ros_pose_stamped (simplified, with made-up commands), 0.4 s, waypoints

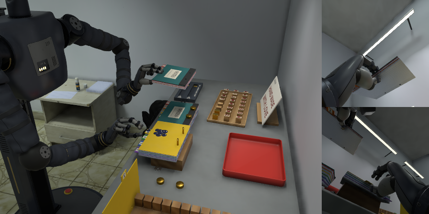R 450 57 852, 100 2 -5, 5 0 100, 20, tips 15 29 124, 24 64 125, 6 64 125, -10 40 66, -22 39 59. L 463 281 1008, 99 9 14, 14 0 -99, 8, tips 14 -31 124, 24 -54 126, 6 -54 125, -10 -43 56, -22 -42 51. Base. Camera 846 -816 1433, -29 84 -45, 95 32 -2
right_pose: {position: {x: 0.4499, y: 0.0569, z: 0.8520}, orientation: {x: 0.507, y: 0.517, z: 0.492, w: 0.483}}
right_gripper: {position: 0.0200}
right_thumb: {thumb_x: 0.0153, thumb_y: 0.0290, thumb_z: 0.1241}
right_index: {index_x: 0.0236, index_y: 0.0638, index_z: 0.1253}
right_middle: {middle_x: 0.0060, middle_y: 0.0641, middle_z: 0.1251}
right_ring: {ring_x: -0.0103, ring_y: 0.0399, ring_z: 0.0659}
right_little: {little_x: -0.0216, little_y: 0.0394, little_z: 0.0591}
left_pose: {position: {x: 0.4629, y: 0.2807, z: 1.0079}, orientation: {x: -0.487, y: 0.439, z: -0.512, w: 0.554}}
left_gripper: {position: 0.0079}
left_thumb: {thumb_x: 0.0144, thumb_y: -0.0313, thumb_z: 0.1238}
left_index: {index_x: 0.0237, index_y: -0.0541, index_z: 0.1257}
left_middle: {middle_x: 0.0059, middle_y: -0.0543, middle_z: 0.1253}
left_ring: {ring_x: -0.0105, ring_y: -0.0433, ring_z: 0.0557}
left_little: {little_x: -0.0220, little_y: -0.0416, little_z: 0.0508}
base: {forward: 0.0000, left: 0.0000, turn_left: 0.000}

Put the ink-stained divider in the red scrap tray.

right_pose: {position: {x: 0.4638, y: 0.0595, z: 0.8520}, orientation: {x: 0.510, y: 0.518, z: 0.491, w: 0.480}}
right_gripper: {position: 0.0116}
right_thumb: {thumb_x: 0.0153, thumb_y: 0.0344, thumb_z: 0.1231}
right_index: {index_x: 0.0236, index_y: 0.0619, index_z: 0.1248}
right_middle: {middle_x: 0.0060, middle_y: 0.0622, middle_z: 0.1247}
right_ring: {ring_x: -0.0097, ring_y: 0.0399, ring_z: 0.0657}
right_little: {little_x: -0.0213, little_y: 0.0394, little_z: 0.0587}
left_pose: {position: {x: 0.4633, y: 0.2803, z: 1.0097}, orientation: {x: -0.485, y: 0.438, z: -0.514, w: 0.556}}
left_gripper: {position: 0.0000}
left_thumb: {thumb_x: 0.0224, thumb_y: -0.0813, thumb_z: 0.0937}
left_index: {index_x: 0.0165, index_y: -0.0250, index_z: 0.1087}
left_middle: {middle_x: 0.0039, middle_y: -0.0273, middle_z: 0.1063}
left_ring: {ring_x: -0.0107, ring_y: -0.0437, ring_z: 0.0554}
left_little: {little_x: -0.0212, little_y: -0.0404, little_z: 0.0523}
